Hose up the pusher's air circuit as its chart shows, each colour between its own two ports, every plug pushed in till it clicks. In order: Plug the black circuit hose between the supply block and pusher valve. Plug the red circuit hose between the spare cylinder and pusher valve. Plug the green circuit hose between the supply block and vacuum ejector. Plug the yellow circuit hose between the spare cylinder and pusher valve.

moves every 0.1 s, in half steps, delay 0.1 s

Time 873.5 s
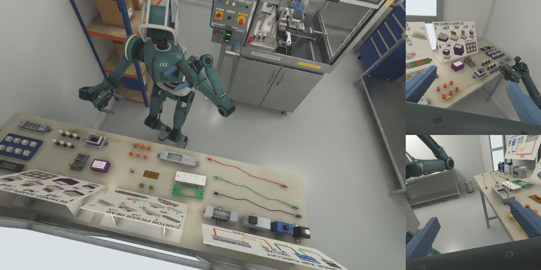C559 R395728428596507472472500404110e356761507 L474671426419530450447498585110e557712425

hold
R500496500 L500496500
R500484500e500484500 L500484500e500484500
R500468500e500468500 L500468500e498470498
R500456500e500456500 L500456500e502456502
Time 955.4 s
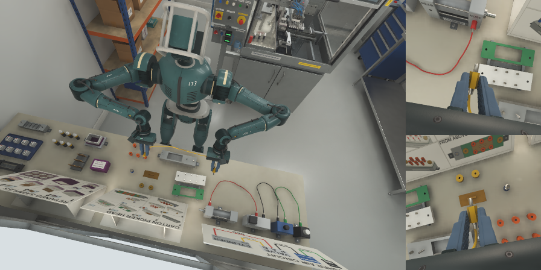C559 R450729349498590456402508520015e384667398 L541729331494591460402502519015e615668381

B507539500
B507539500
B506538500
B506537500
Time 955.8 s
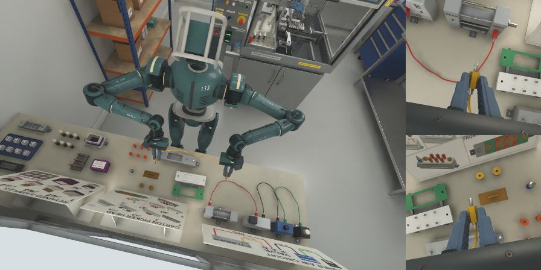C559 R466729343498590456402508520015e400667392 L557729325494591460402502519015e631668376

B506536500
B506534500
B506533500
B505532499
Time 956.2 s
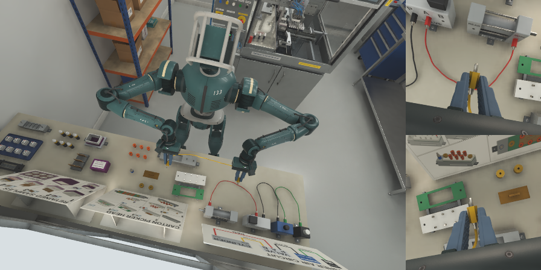C559 R481729338498590456402508520015e414667387 L572729319494591460402502519015e646668370

B505531499
B505530500
B505528500
B504526500
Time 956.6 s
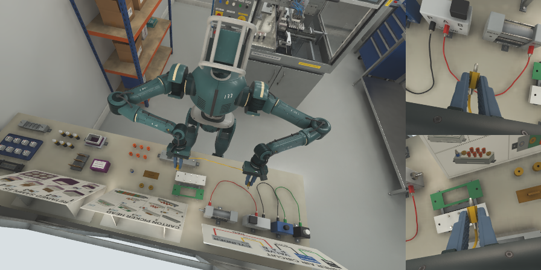C559 R494729333498590456402507520015e426667382 L584729315494591460402502519015e658668365

B504525500
B504523500
B503521500
B503519500
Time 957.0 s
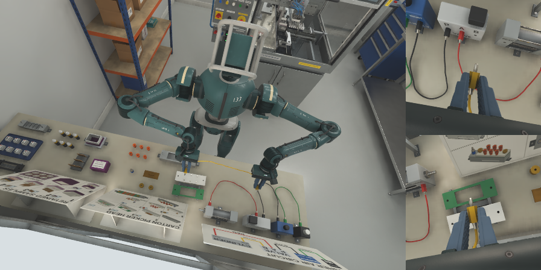C559 R503729329498590456402507520015e436667379 L594729311494591460402502519015e667668362

B503517500
B503515500
B502514500
B502512500
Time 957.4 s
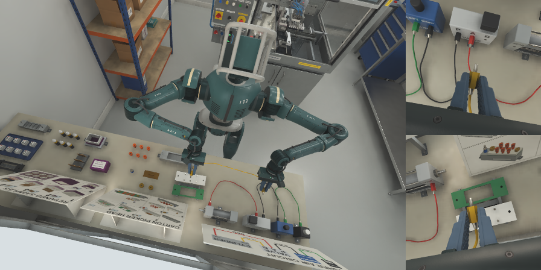C559 R510729327498590456402508520015e442667376 L601729308494591460402502519015e674668359

B501509500
B501507500
B501505500
hold
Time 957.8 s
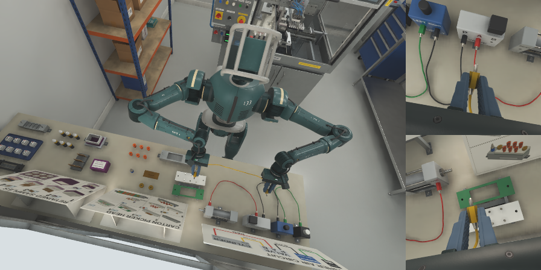C559 R514729326498590456402508520015e446667375 L605729307494591460402502519015e677668358

hold
hold
hold
hold
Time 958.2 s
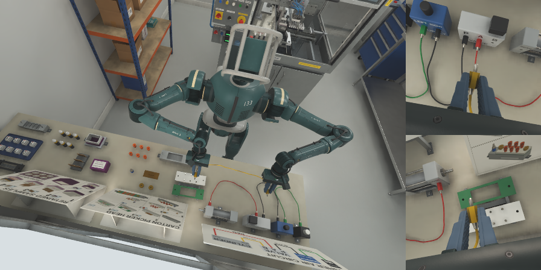C559 R514729325498590456402508520015e446667375 L605729307494591460402502519015e677668358

R523512491500500498500 L508512498
R548524484499500496500 L516524497
R572534475499500494500 L524536495
R590542469498498492500 L529542494500500498500
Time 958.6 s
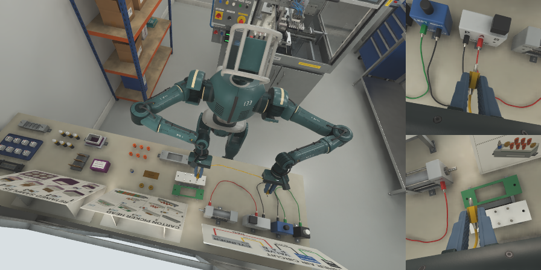C559 R521732323499590456403509520015e452670368 L607732307494591460402502519015e679670360

R601548467498498490500 L531548494
R607552464496500489500 L533552493
R611554463496500489500 L535552493
R611554463496500489500 L535550491500500498500
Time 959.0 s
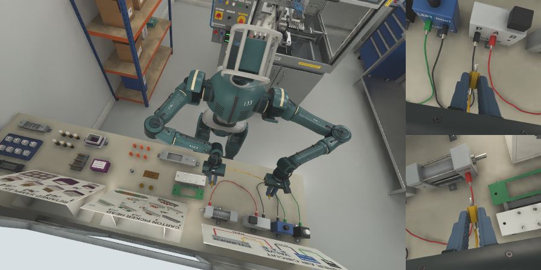C559 R543743316506589455403517520015e471680356 L614743305495591460402503519015e681674363

R608554461498498488500e592544469 L531546492
R604554458498498490500e593542477 L526542489502500498500
R580554453496500493500e581538486 L522540477
R553552448497500495500 L517536466
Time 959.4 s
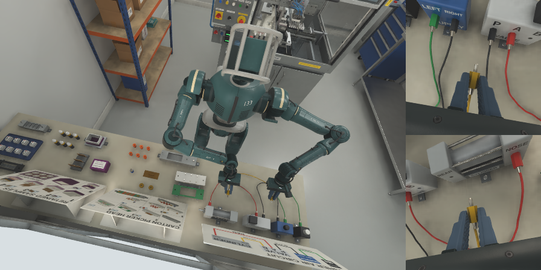C559 R566755308512588454405523519015e490689351 L620753303496592460402504520015e681676363

R523542450 L506522462
R502530461 L497506464
R493516477 L494498479
hold
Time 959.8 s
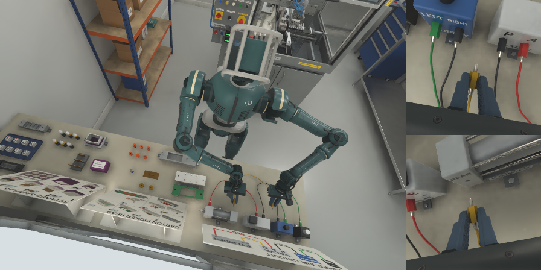C559 R570763298514587453405525519015e496693351 L621757295496592460402504520015e679677359

L500500500
hold
hold
R499500494
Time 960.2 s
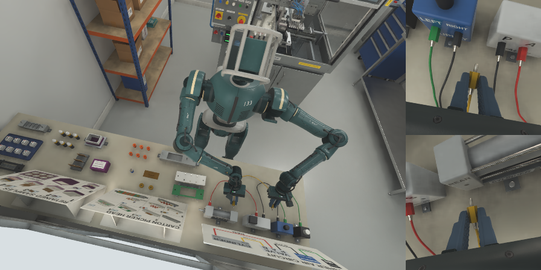C559 R570763298514587453405526519015e496693351 L621757295496592460402504520015e678677359

R498498490500498498500
R500498490
R498500488
R498500488
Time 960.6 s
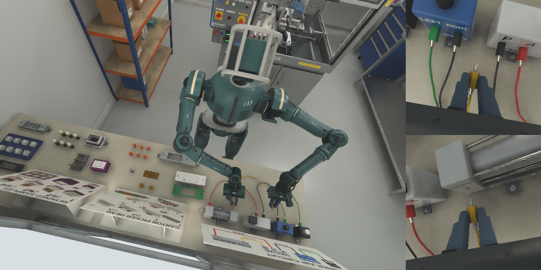C559 R569763296515587453405526518015e496693351 L621757295496592460402504520015e678677359

R498500488
R498500490
R498500490
R498500488
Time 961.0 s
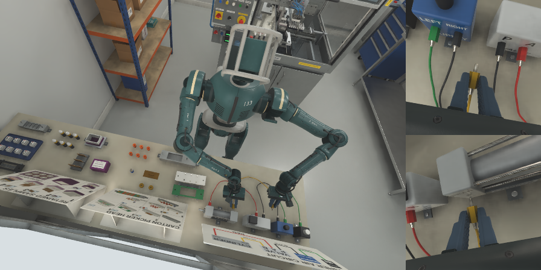C559 R569763293515587453405526518015e496693351 L621757295496592460402504520015e678677359

R498500488
R498498488
R497500486
R497500484500500500500
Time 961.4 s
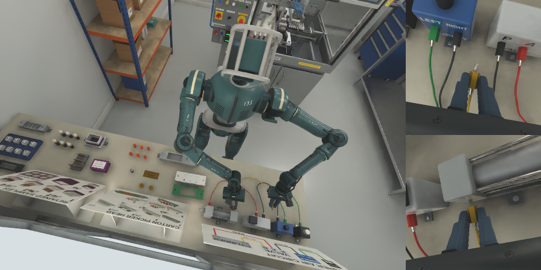C559 R569763292515587453405526518015e497694351 L621757295496592460402504520015e678677359

R496500482
R496500482
R496500478
R495500476
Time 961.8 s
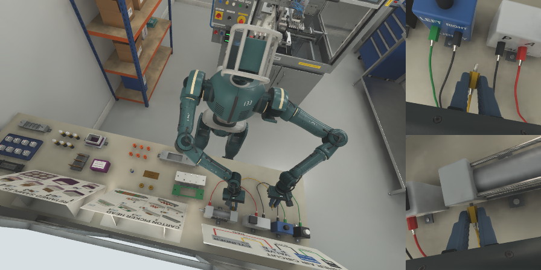C559 R568763291515588455405526518015e498694351 L621756295496592460402504520015e678677359

R494500473496500501500
R494500471
R495500476
R496500478
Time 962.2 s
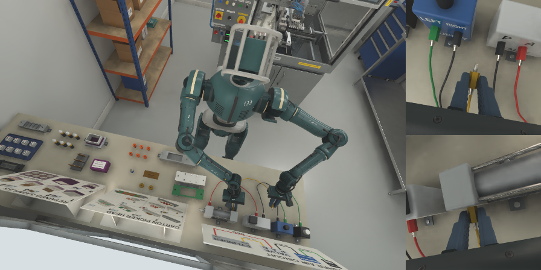C559 R568763289515588456405525518015e498694351 L621756295496592460402504520015e678677359

R496500482
R498500488
R498500492
R499500496
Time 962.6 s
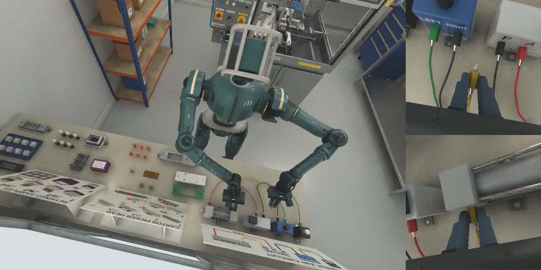C559 R568763289515588455405526518015e498694351 L621757295496592460402504520015e678677359

R500500502
R501500504
hold
hold
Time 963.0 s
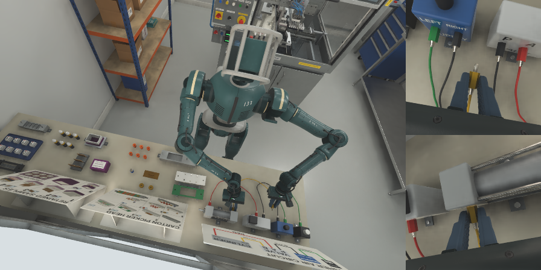C559 R568763289515587453405526518015e497694351 L621757295496592460402504520015e678677359

R501500504500500500512
hold
hold
hold
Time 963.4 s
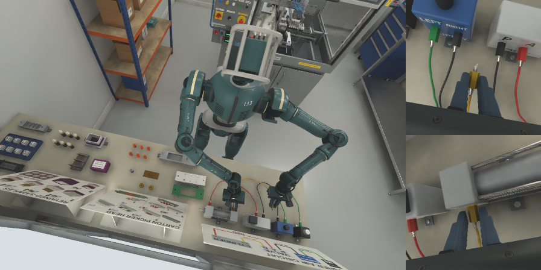C559 R568763290515587453405526518027e497694351 L621757295496592460402504520015e678677359

R497492505 L488502500e494494489
R495472515 L466506503500500502500e481496475
R489452527 L438508507
R477436537 L414514509501500504500
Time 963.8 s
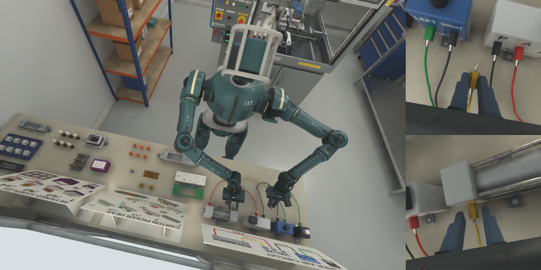C559 R568759292515587453405526518027e494690351 L616758295495592460402504519015e675677355

R462428544 L404516508501500506500
R449424549 L405516505499500506500
R436428556e422446518 L420518500
R427438562e418452527 L446516487500500502500e456506466
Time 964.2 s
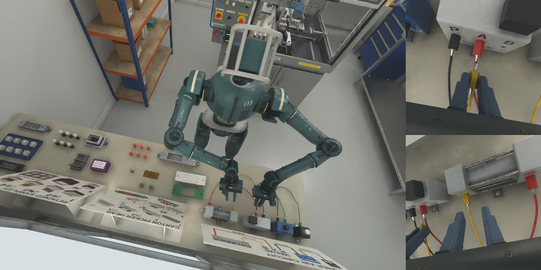C559 R559743302515587453405526517027e478680353 L596761297492592461402500520015e663680343

R427458562 L472512481500500502500
R432478557 L489504488
R443494549
R457500537
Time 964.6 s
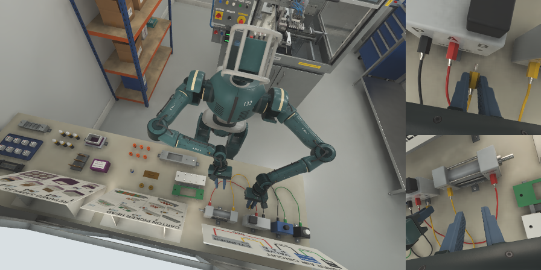C559 R543735315515587453405526517027e462676361 L591763294492592461402499519015e659680341

R470502524
R486502509
hold
R500500500
